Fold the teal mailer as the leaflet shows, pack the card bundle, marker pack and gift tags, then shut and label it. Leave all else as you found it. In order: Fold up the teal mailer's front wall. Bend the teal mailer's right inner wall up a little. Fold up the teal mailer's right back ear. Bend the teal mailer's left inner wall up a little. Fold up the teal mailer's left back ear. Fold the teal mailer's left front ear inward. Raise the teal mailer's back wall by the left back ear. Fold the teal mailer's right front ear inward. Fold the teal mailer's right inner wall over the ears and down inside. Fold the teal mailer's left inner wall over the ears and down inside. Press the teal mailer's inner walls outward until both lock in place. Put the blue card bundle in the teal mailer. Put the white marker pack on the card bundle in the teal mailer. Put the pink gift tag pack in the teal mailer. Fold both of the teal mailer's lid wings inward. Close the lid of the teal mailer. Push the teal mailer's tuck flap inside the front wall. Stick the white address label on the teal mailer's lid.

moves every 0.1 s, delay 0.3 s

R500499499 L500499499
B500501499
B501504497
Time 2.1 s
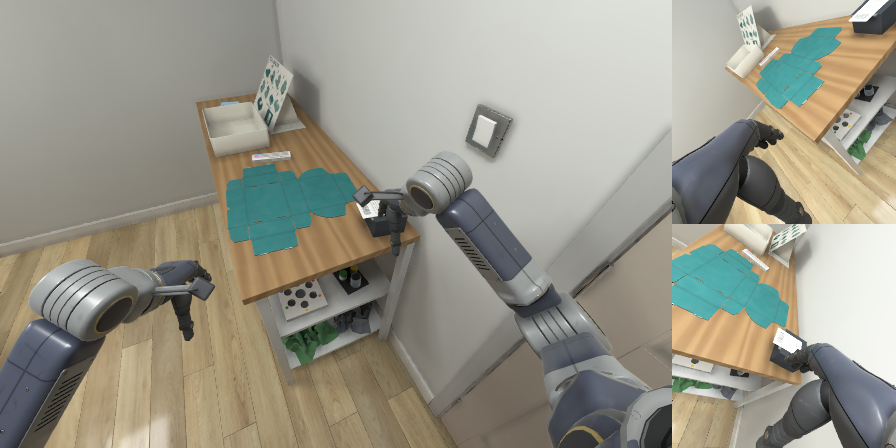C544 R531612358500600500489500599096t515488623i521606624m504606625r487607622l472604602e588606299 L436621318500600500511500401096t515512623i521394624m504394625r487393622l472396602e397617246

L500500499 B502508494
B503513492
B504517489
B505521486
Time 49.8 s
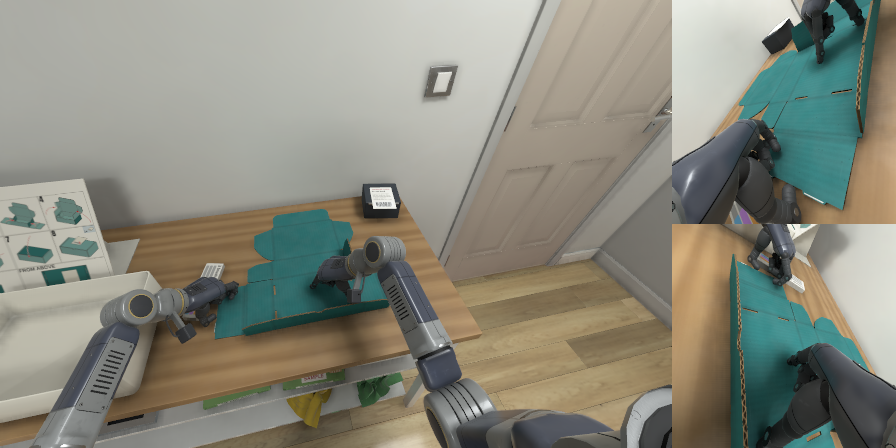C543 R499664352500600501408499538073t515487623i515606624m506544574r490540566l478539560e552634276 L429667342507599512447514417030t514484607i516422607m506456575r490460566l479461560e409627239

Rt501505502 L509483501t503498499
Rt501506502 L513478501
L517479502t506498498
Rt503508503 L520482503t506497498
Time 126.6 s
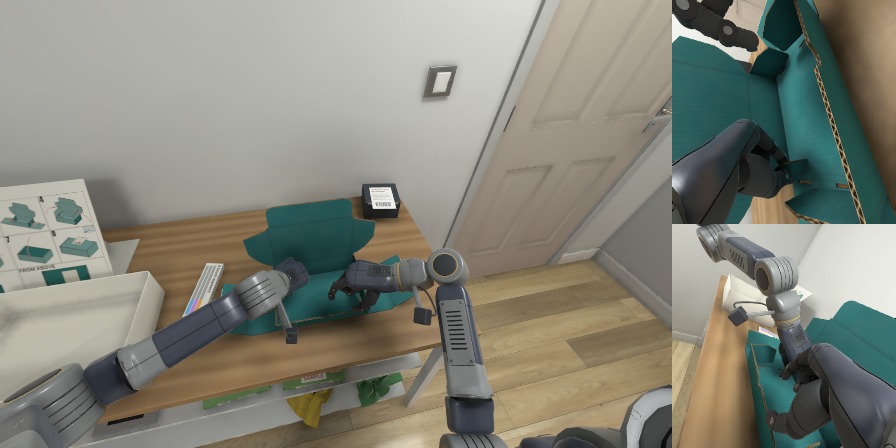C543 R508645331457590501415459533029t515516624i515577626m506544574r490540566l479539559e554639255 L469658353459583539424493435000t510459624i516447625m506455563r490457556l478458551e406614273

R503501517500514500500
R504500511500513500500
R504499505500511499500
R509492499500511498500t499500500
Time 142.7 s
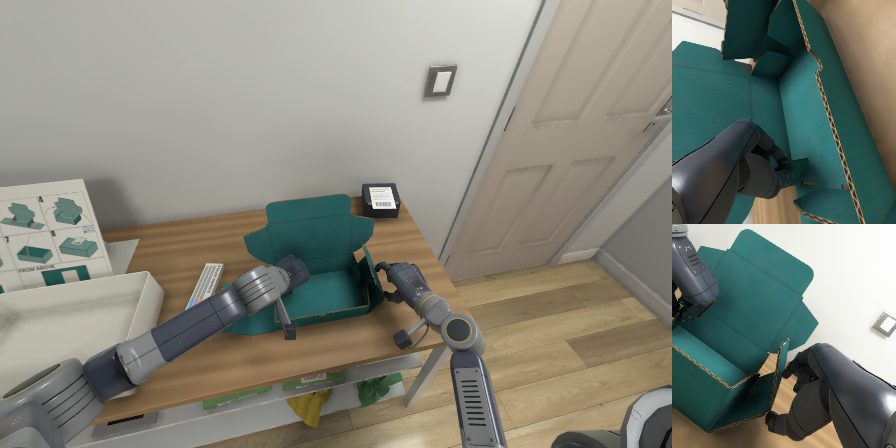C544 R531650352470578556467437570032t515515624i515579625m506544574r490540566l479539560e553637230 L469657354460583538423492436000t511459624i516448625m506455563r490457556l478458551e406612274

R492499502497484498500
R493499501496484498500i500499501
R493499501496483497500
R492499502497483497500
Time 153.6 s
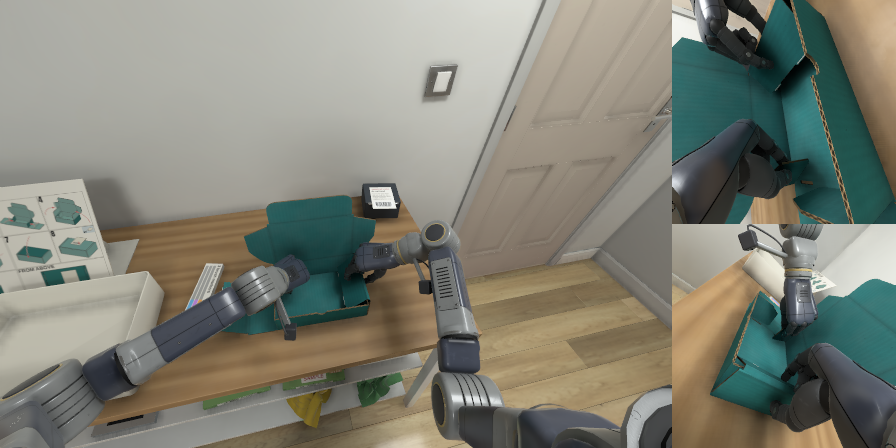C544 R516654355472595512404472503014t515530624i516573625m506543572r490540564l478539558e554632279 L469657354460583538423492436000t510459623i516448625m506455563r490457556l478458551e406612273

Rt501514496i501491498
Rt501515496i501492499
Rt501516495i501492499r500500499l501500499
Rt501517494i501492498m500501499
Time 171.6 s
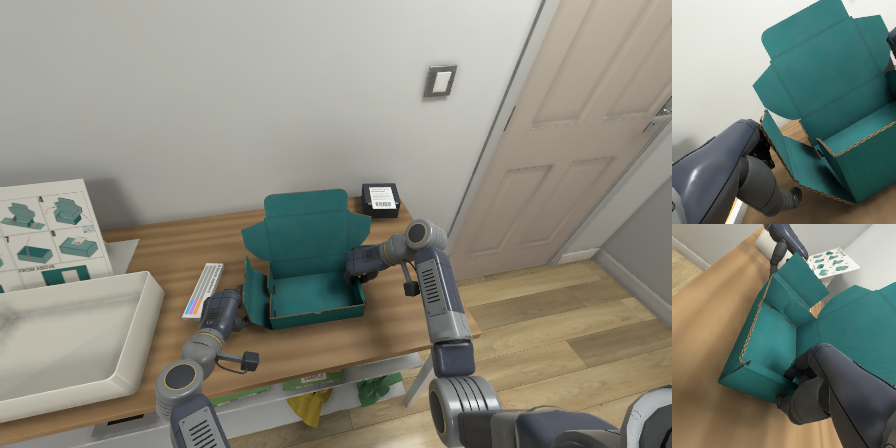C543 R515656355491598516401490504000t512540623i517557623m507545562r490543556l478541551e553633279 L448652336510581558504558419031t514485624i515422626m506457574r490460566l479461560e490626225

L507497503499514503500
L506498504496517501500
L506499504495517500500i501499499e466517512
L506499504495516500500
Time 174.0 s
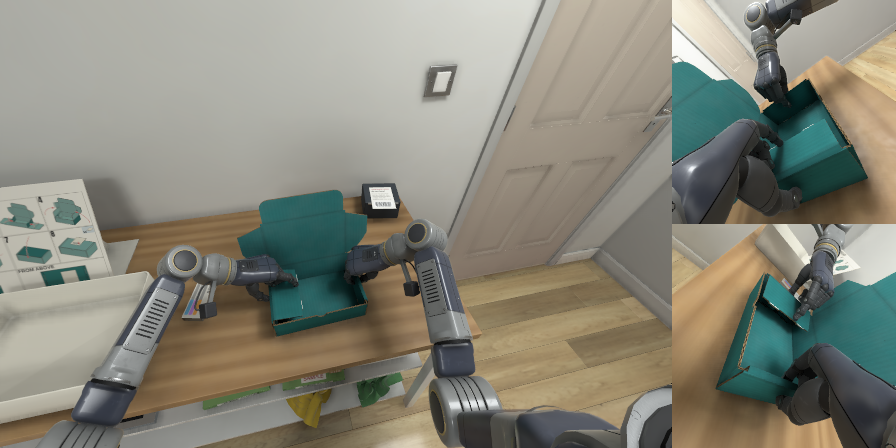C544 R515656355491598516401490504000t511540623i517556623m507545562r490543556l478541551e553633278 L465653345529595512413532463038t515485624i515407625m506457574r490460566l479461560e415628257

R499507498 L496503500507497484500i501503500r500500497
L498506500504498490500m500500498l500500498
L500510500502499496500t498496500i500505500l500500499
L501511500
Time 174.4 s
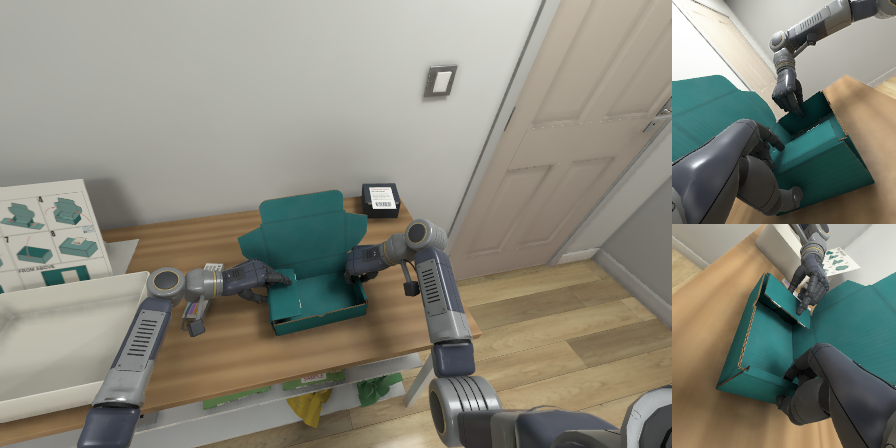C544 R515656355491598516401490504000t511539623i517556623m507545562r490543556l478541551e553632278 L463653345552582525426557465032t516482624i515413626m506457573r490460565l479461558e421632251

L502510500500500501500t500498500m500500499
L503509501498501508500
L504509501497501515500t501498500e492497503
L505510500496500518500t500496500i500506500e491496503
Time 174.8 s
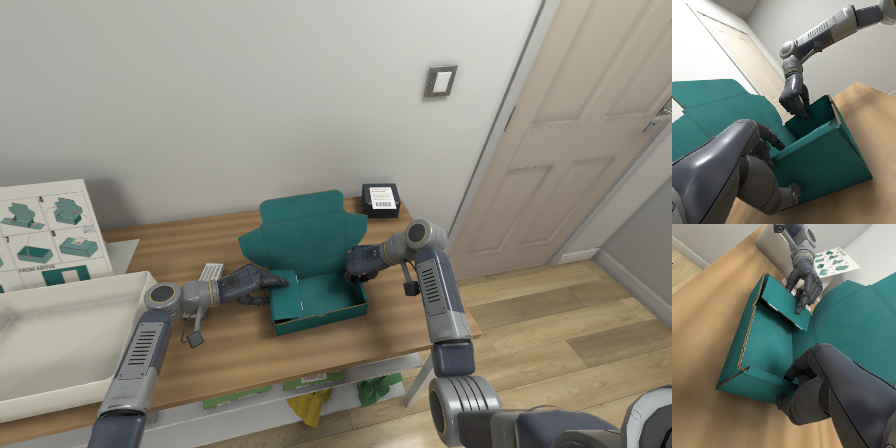C543 R515656356491598516401490504000t511539623i517556623m507545562r490543556l478541551e553632279 L463655346556578528430563466030t514480624i515414626m506456570r490460563l479461557e422633250

L505511500496500518500t500496500i500506500r500500499e492496504
L506511500496500518500
L507511500495500517500i500506500l500500499
L507510499496501511500t500509501m500500509r500500502l500500502
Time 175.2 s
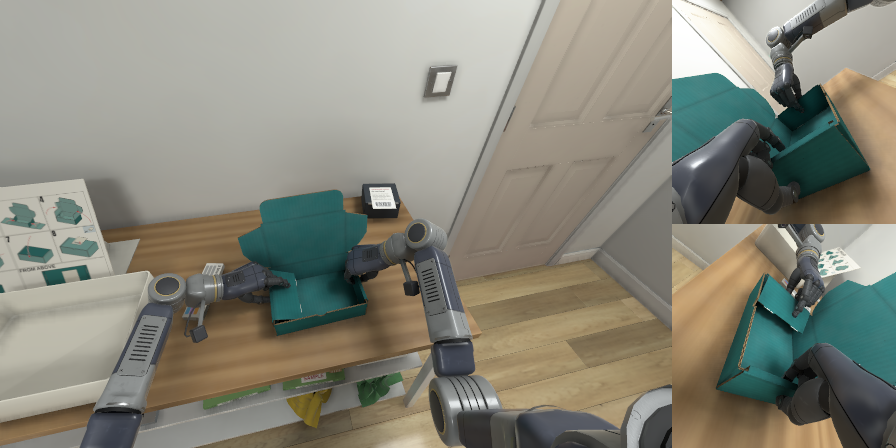C543 R515656356491598516401490504000t511539623i517556623m507545562r490543556l478541551e553632279 L463656346536590525417543464025t515476624i515417626m507456567r490460563l479460557e418631252

Li500503499m499499511l500500502
Li500503499m499499512
Lm499497512r500500502l500500501
Lm500496512
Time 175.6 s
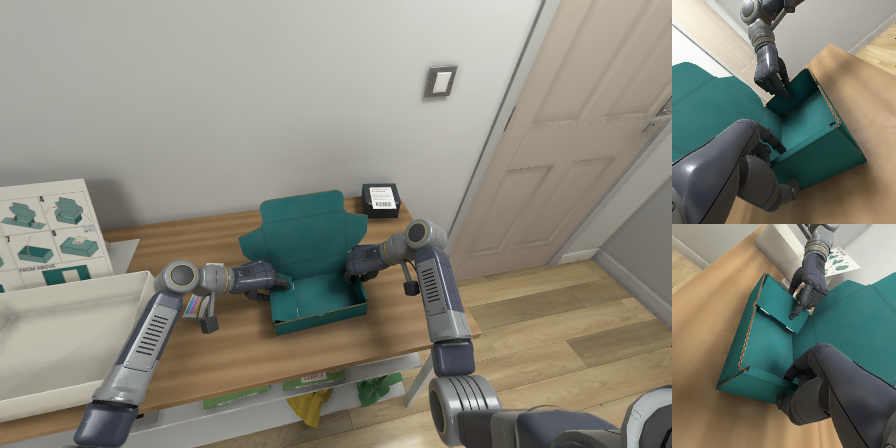C543 R515656356491598516401490504000t511539623i517556623m507545562r490543556l478541551e553632279 L463656346522595522412529463025t515479624i515420626m507458565r490460564l478461558e416629254

L505510499498501502500t500495500i500501500m500497510
L506506499498501506500i500500501m500498508
L506501500497501510500t500495500m500498507
L506499500496500511500t500495500
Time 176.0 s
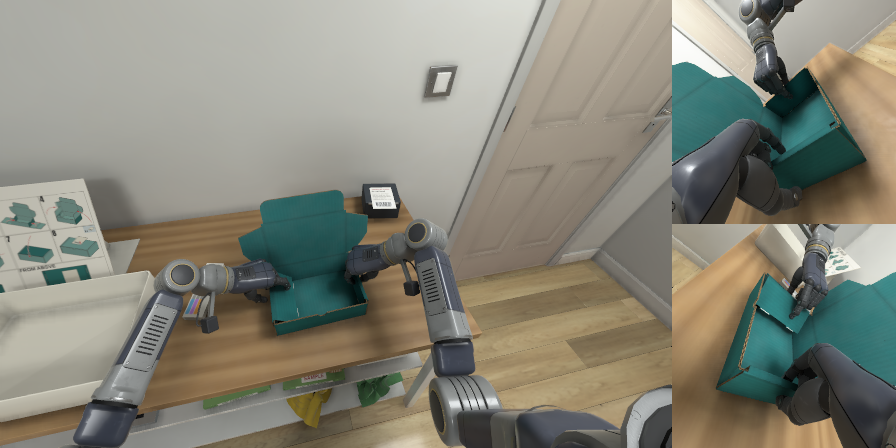C543 R516656356491598516401490504000t511539623i517556623m507545562r490543556l478541551e554632279 L463656346522595523412529463030t515484625i515420625m506458568r490460566l478461559e416629255

L504499500497500511500t500496500i500500499m500499504
L502500499498500510500t500496500
L501499499499500508500t500500499i500501500
L500499499t500494499i501509500m500500499r500500499l501500499
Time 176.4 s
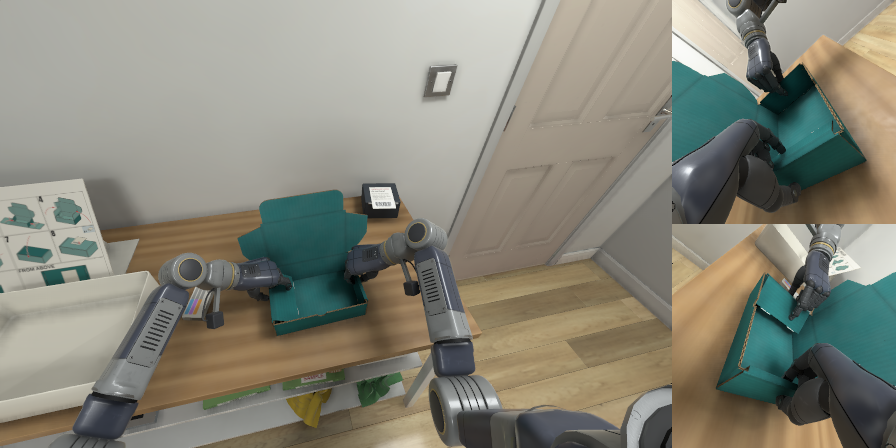C544 R515656355491598516401490504000t511540623i517556623m507545562r490543556l478541551e553632279 L463655346510598519409516462025t515478625i515419626m507457573r490460566l478461559e414627258

L499500499i501509500m500500498r500500498
L498501499t501494499m500500497l500500498
L498500499t501492498i501507499r499500498
L497500499500500499500t501491498i501509499m500500498r499499498l500500498
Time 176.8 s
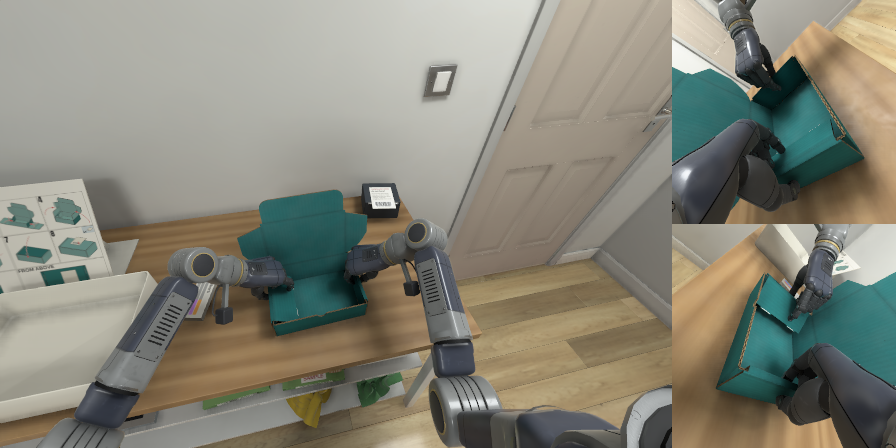C544 R515656355491598516401490504000t511540623i517556623m507545562r490543556l478541551e553632278 L463655345501598517408507462022t515476624i515421625m507457574r490460566l479461559e413626260

Rt507532484 L496500499501500496500t501491498i501509499m500500498
L496499499501500494500t501491498i501510499r500499498
L496499499501500492500t501490498i501511498
L496499500502500490500t501489498i501512498m500500499l500500499
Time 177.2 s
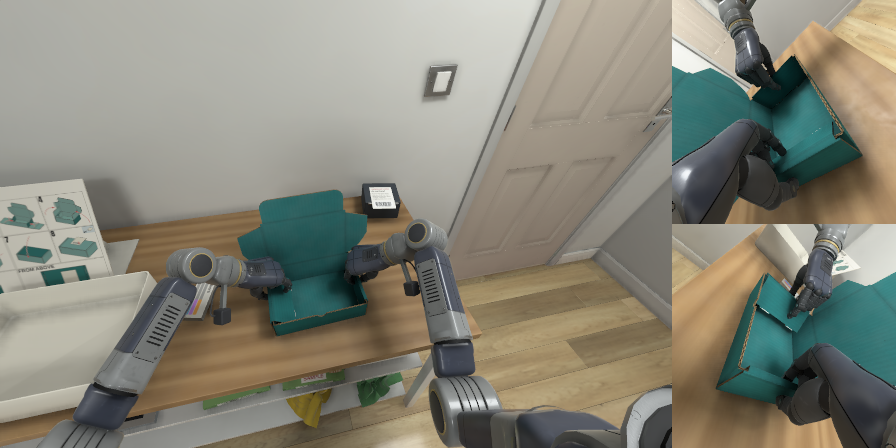C544 R515656355491598516401490504000t511540623i517556623m507545562r490543556l478541551e553632278 L462655345503598518408510462015t516471623i515425625m507457571r490459563l478460557e413626258

L496498500502500489500t500488497i501512497r500500499
L497499499502500489500t500487496i501513497m500500498r500500499l500499499
L498500499502500490500t500486496i501513497r500500499
L499500500501500494500t501486496i501514497r500500499l501499499
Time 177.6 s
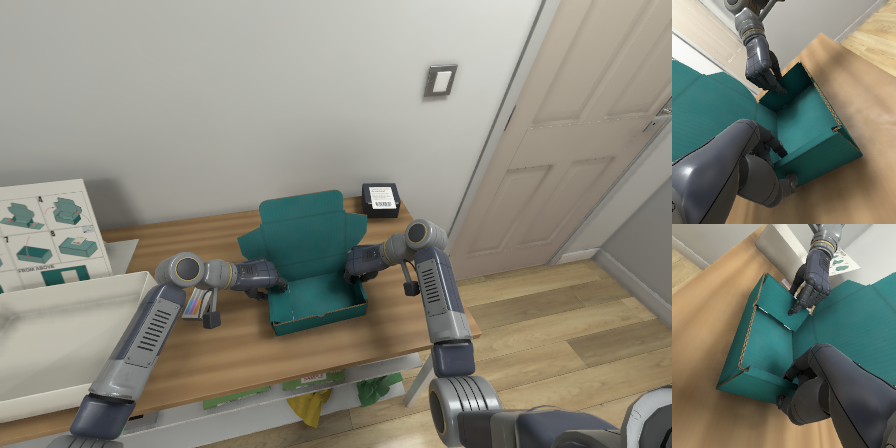C544 R515656355491598516401490504000t510540623i517556623m507545562r490543556l478541551e553632278 L461655345516597520410522463010t516468623i516429625m507457569r490459562l478460556e415628255

L500499500t502484495i502514497
Lt502483494i502514496m500499499r500499499
Lt502482494i502515496r500499499l500500499
Lt502481493i502515495
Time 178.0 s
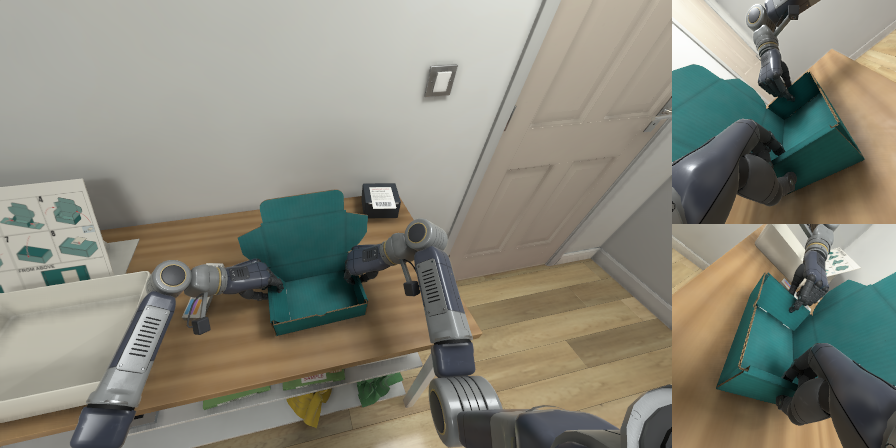C544 R515656355491598516401490504000t510540623i517556623m507545562r490543556l478541551e553632278 L461654345527594522413533463004t516464623i516435624m507457568r490459560l479459555e417630253

Lt502480493i502515495m500500499r500500499
R499507498499498500500 L504500498499499502500t501490497i501508498
R499507499499496500500 L507500495499497505500t500501500i500500499m500500501r500500501e499500497
R498506500499494500500 L510501492498496508500t500502500i500498500m500500501r500500501l500500501
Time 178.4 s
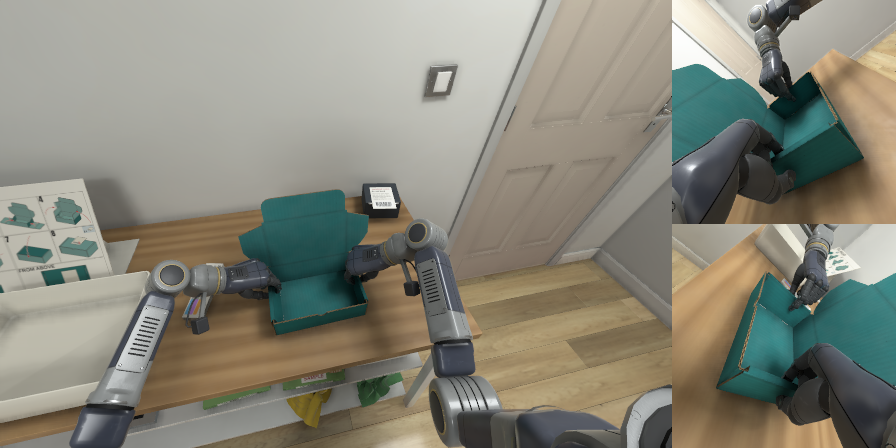C544 R515656355491598516401490504000t510540623i517556623m507545562r490543556l478541551e554632278 L460654345526594522413533463001t516462623i516437624m507456567r490458559l478459554e417630253

R498507500499494500500 L510501491498495509500t501502499i500497500
R499507500499495500500 L508501494498496510500t502487497i501508499m500501506r500501505l501501505
R499507500 L506502497496498513500t504473490i502522493m500501503r500501502l501501502
L505502499496500513500t506462483i504531487m500500499r500500499l500500499
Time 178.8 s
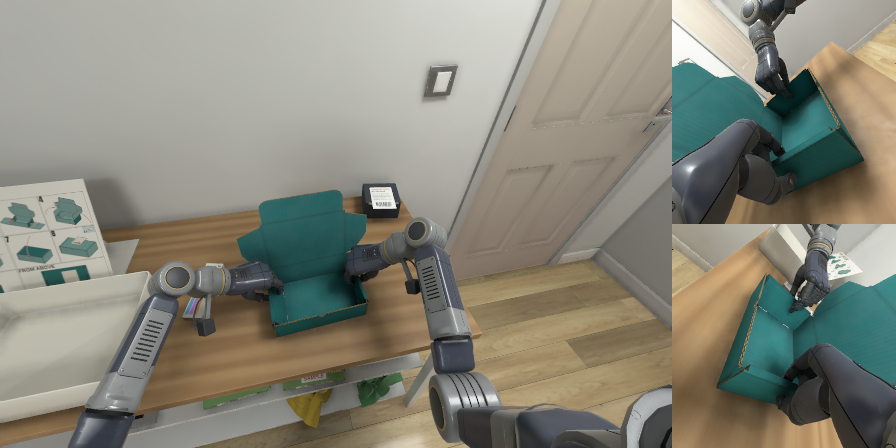C544 R515656356490598515401490498000t511539623i517556623m507545562r490543556l478541551e554631281 L462655343517596521413525458009t514468624i516434624m507456567r490458560l478459554e417630251

L505502500498501510500i504526488m500500497l500500498
L505501500499500506500t506465483i504522490m500500497r500500497l500499498
L504501499499500503500m500500497r500500497l501499498
L503501498m500500497
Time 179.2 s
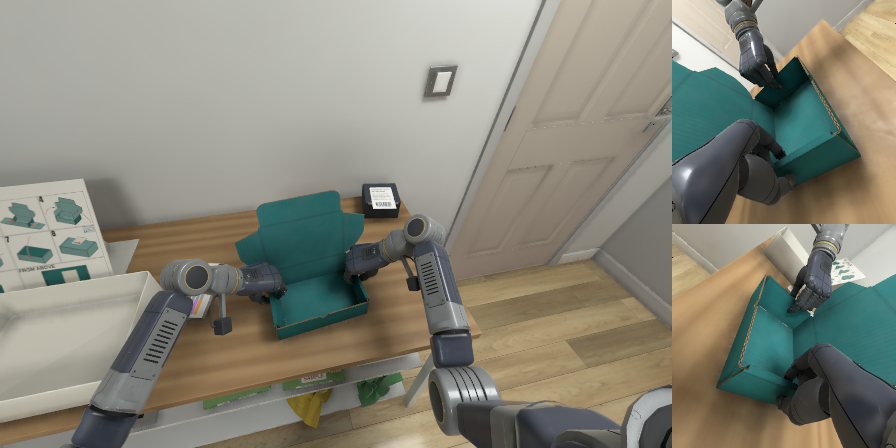C543 R515656356489598515401490496000t511539623i517556623m507545562r490543556l478541551e554631282 L462655342498598517411506455001t515465624i518442623m507456568r490459561l478460555e415628255

L502501499500501499500m500500497r500499497l500499498
L502501499501501496500
L501500499501500495500m500499498l500499498
L501500499501500493500i504520491r499499499
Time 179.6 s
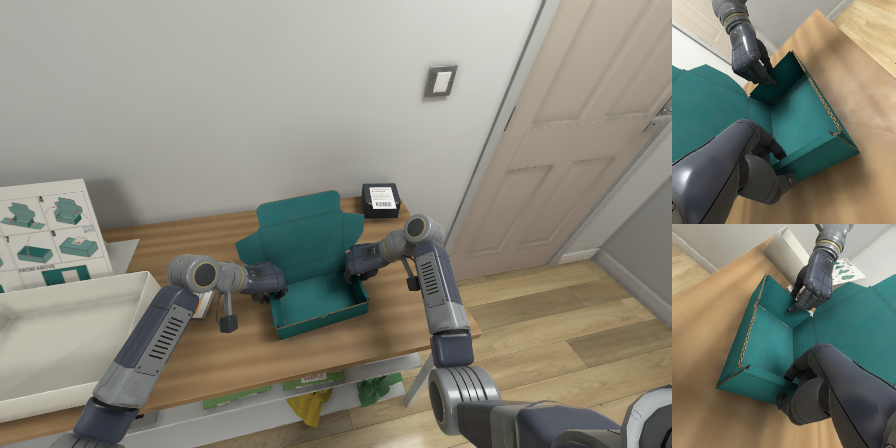C543 R515656356489598515401490496000t511539623i517556623m507545562r490543556l478541551e554631282 L462655342496598517411504455000t514464623i516442623m507457565r490459558l479459553e415628256

L502499499502500490500
Rt506531485 L502498499503500489500
L502498499503500489500
L502499499503501489500
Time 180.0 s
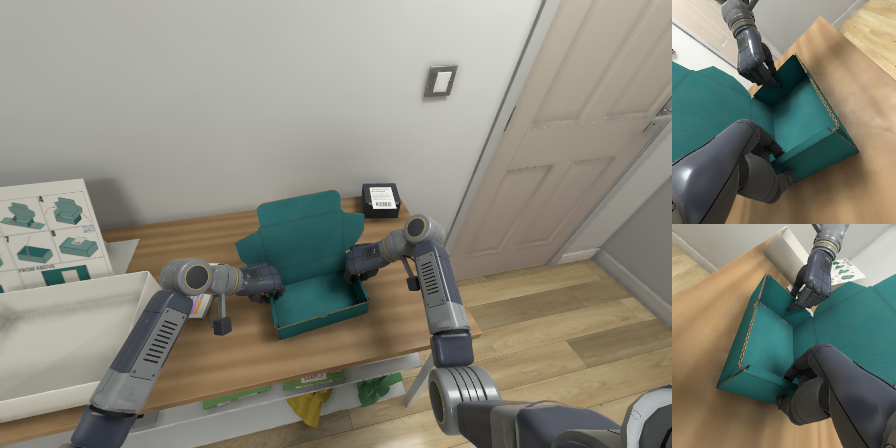C543 R515656356489598515401490496000t511539623i517556623m507545562r490543556l478541551e554631282 L462655342506598519412515455000t515462623i516444623m507456563r490457556l478458551e416630252

L502500499503501489500
L502500500502500492500
Lt506471485i504521489m500499500
L504499500
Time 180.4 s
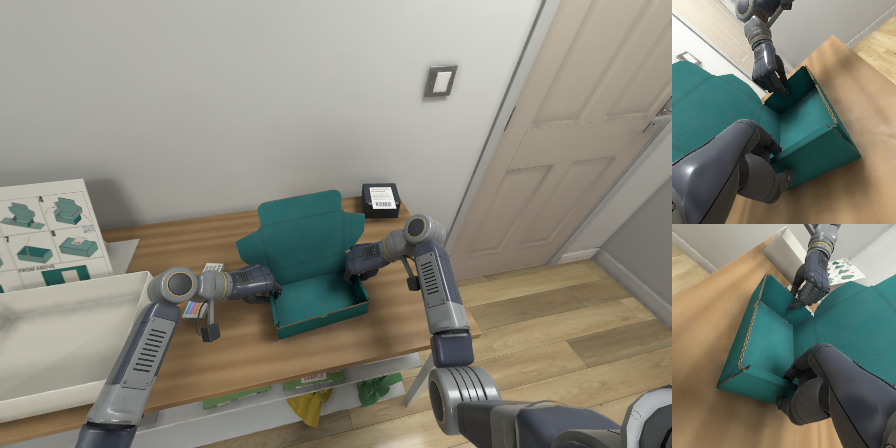C543 R515656356489598515401490496000t510539623i517556623m507545562r490543556l478541551e554631282 L461655342520595523415529456000t514461622i516443623m507456563r490457556l478458551e420632247

hold
hold
L506500497499499503500t503485494i501512495
L508501494498497507500t499500500i499500500
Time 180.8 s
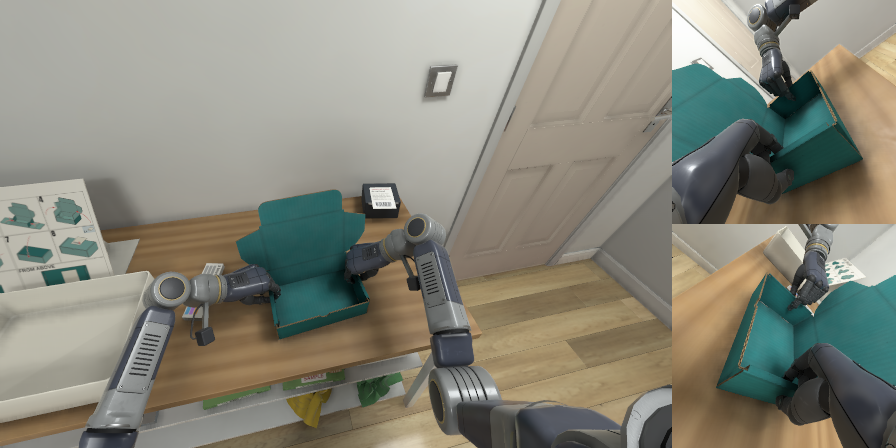C544 R515656356489598515401490496000t510539623i517556623m507545562r490543556l478541551e554631282 L461655342524594524417533456000t515460622i518442623m507455563r490457556l478458551e420633247

L509501493497496508500t500502500i500499500e500500498
L509501493497496509500t501497500i498497501m499502511r500502510l501503508
L507501496496498512500t504482495i500510497m499502509r500502507l501503507
L506502498495500513500t506469488i503522490m500501504r500501503l500501503
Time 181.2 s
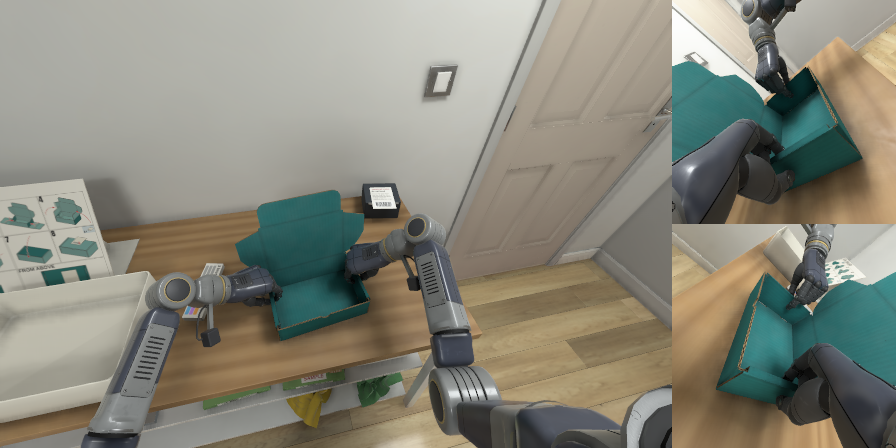C544 R515656356489598515401490496000t510539623i517556623m507545562r490543556l478541551e554631282 L462655340513597522416523451002t513465623i518442623m507455563r490457556l478458551e421633246

L504501499t507466484i504525487m500500497r500500497l500500498
L503500499500500500500t507466484i505523488
L502499499502500495500m500500497r500499497l501499498
L501499499503500491500m500500497r500499497l501499498
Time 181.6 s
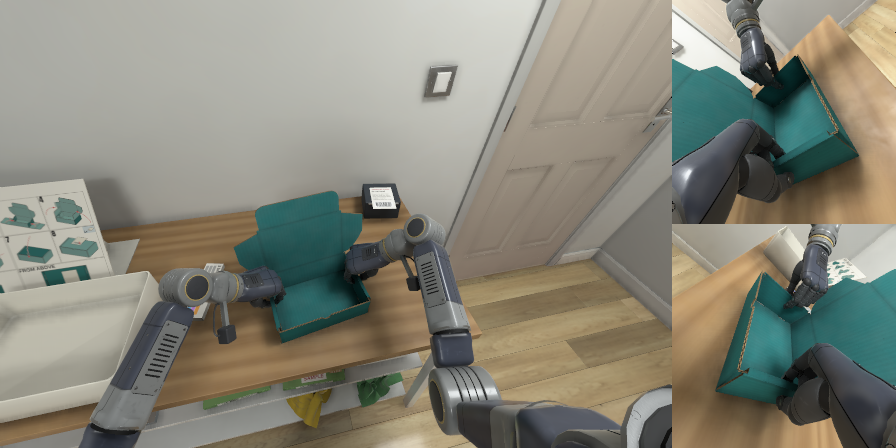C544 R515656356489598515401490496000t510539623i517556623m507545562r490543556l478541551e554631282 L463655339500598518415509449000t512463624i516445623m506457569r490459562l478460556e418631250

L501499499504500489500t507467483m500500497l501499498
L501498499504501489500i505524487m500500497r500499497l500499498
L501499499503501490500
L501499499503500491500
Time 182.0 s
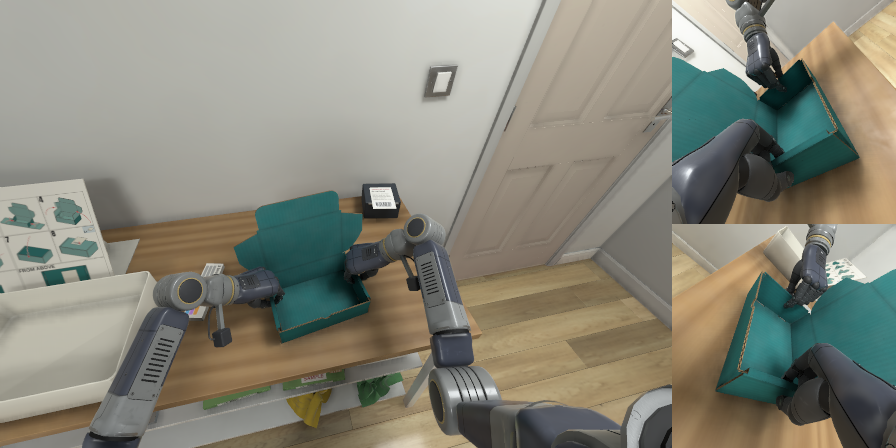C544 R515656356489598515401490496000t510539623i517556623m507545562r490543556l478541551e554631282 L463655339513597523417523449000t512462624i516444623m506457565r490459558l479459553e421633245

L502499499502500494500t507469484m500499499r500499499l500499499
hold
hold
L507504497500498499500t508471486i505525487m500499500
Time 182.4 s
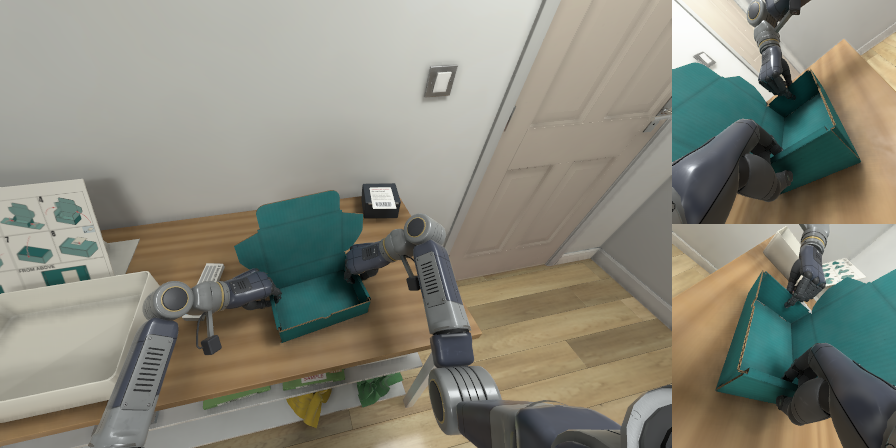C544 R515656356489598515401490496000t510539623i517556623m507545562r490543556l478541551e554631282 L462655339522594526420533450000t511461623i516443624m506456563r490458556l478458552e425635242

Rt506529486i504478488 L510508494500496500500t508472487i505523488
Rt506528487i503479489 L510509494499498503500t508473487
Ri503480490 L510512496496501507500t509474488i505522489
R498508498t506527488 L510514498494502510500t508474488i504521490
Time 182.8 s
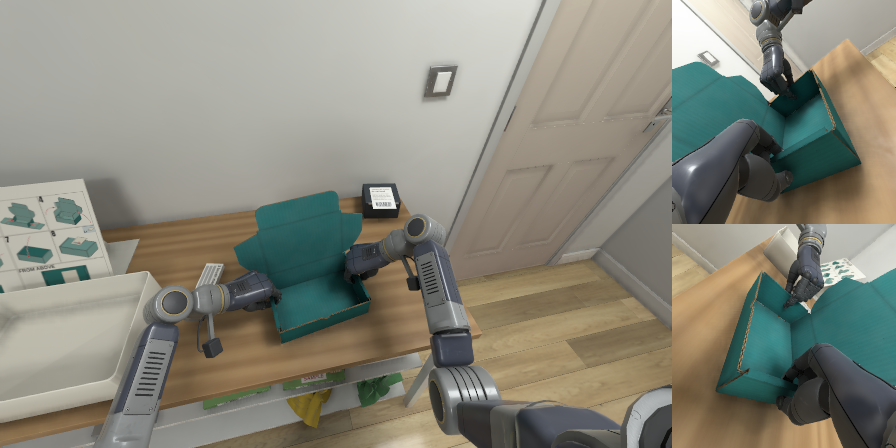C543 R515656356489598515401490496000t510539623i517555623m507545562r490543556l478541551e554631282 L463656338521594527422533447000t510460623i516443624m507455563r490457556l478458551e429636239

R498510498i502481491 L510516498494502511500
R498511498 L509518498494502510500t509476489
R498513498t509527488i502483492 L508519498494502508500e493498508
R498515498 L507520498495502506500e496499504
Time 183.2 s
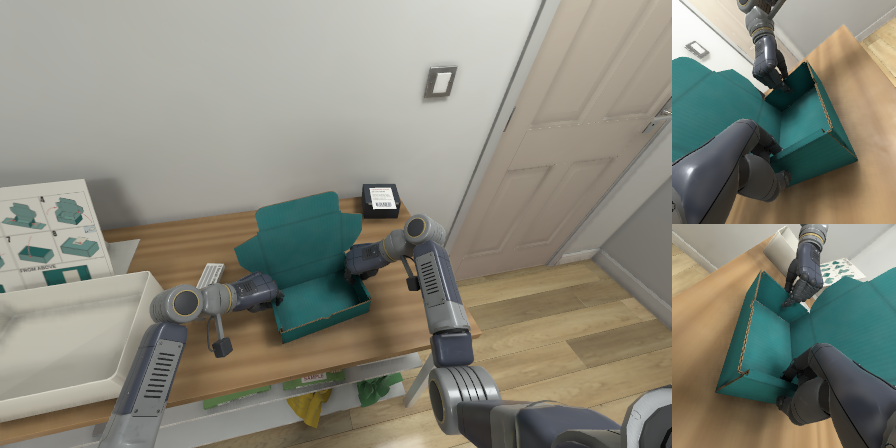C543 R515656357489598516401490496000t509539623i518555623m507545562r490543556l478541551e554631283 L463657339507597523419519445000t509459622i517442624m507455562r490457556l478458551e426635243

R498516499 Le500501501
L507521498496502502500
R498515499498498499500 L507519498
R498511500498493499500 L506514498
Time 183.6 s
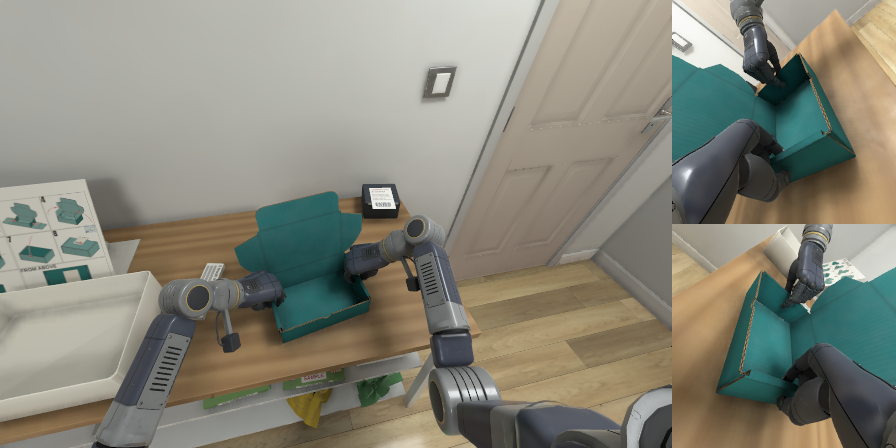C543 R515657358489598516401489496000t509539623i517555623m507546562r490543556l478541551e554631283 L463657339501598522418514445000t509459622i517443624m507454561r490457556l478458551e423634246

R498507502498488500500 L506508498
R498506502498491500500 L506507498
hold
L506507497
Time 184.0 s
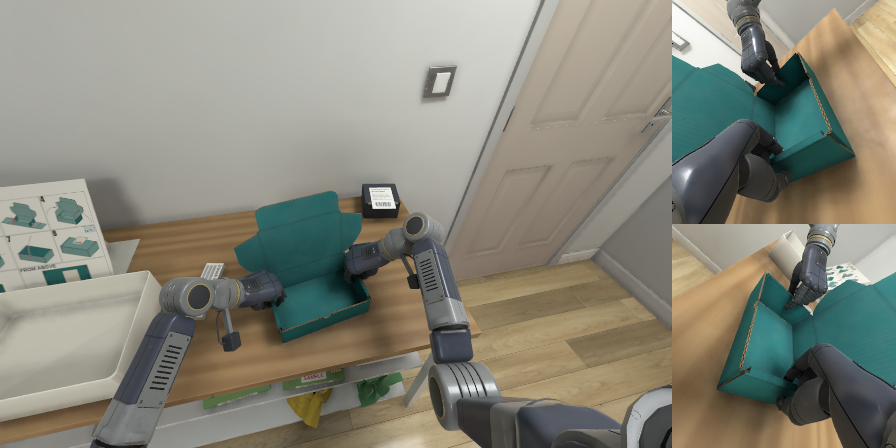C543 R515656357488598514401490487000t510539623i517555623m507545562r490543556l478541551e554629286 L463656338500598520418512445000t509459622i517443624m507455562r490457556l478458551e422634246

hold
R498506500t507526489i503484493 L506507498498501501500t508478491i502519492
R498503499500499499500t507523491i502486494 L505504500497501502500t508480492i502516493
R498501498501499497500t506521492i501488495 L503501503497501503500t508481493i503514494
R499500496500502497500t505520492i499489495 L502501507498504502500t508482494i503513495
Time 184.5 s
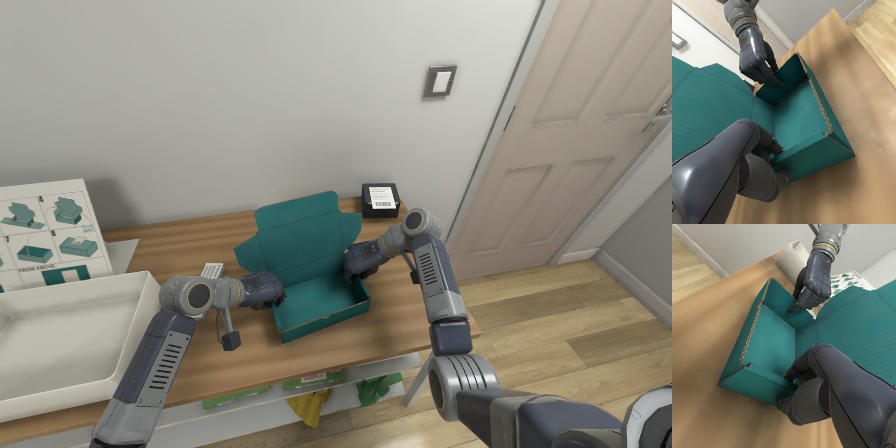C543 R515656357488598514402490484000t511539623i517556623m507545562r490543556l478541551e554629286 L463656338500598520418511445000t509460622i517443624m507455562r490457556l478458551e422634246

R500500495500506499500t506519493i501490496 L501502511499507501500t506483494i501512495
R501501494500508500500 L501502512500509500500i501511496
R501501494500509501500t506519493i501491496 L501502512500510500500t506483494i501510496
R500501494500509501500t506518494i501491497 L501502512500510500500t506484494
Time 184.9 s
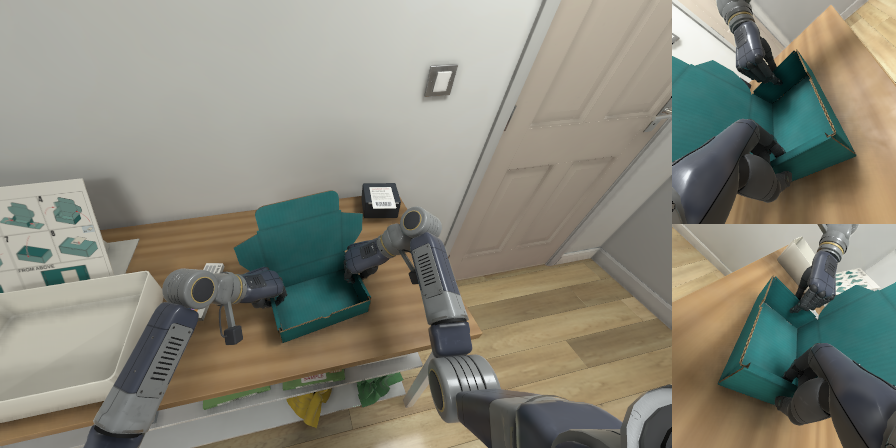C544 R515656356492599515401494489000t511538624i516556623m507545563r490543556l478541551e554630283 L463656340497599517414507449000t510461623i517443623m507455563r490457556l478458551e417630251

R500501495500508500500t504514496i501493498 L502502512500509500500t504488496i501507497
R499500497500505500500t502505499i501498499 L502502507t501496499i500503499
Rt500499500i500501500 Lt500501500i500499500
R499501498t500498500i500502500 Lt500502500i500498500
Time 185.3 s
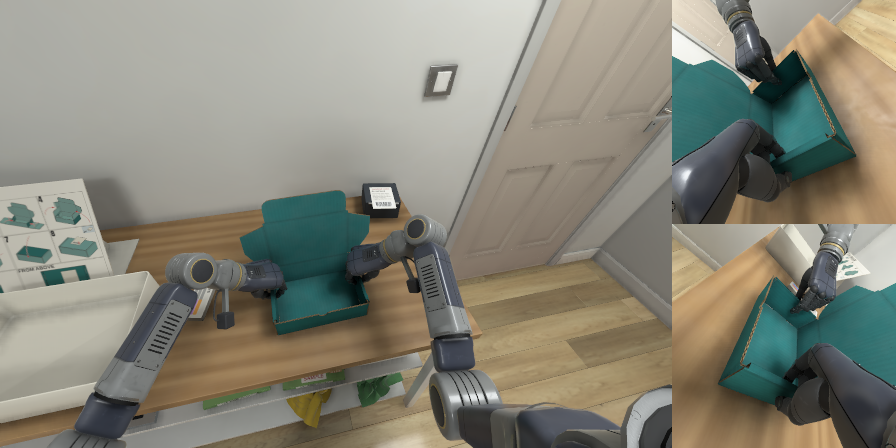C544 R516656354494598516400494502000t511538624i516556623m507545563r490543556l478541551e554632278 L462656346500599517408506461000t510461623i517443623m507455563r490457556l478458551e413626260

R499501498t501498499i500503500 Lt501503500i500496500
Rt501497499i500504500 Lt501503500i500495501
Rt503488499i499512501m500498503r500500503l500500503 L501500499t503512500i499490501m500502503r500502503l501502503
Rt505487500i498515502m500498507r500499504l500499503 Lt505513500i499492501m500501504r500503504l500501503
